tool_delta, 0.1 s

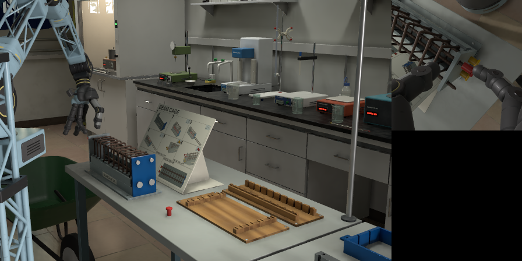R -444 443 1994, 21 88 -42, -81 40 43, 50, tips 0 -38 176, 30 121 160, 0 35 178, -30 122 159. Base. Camera 621, 0 23 97, 100 0 0

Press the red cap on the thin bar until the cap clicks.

R501500503486491525501t500500500i500503497m500500500r500503497 B500500500
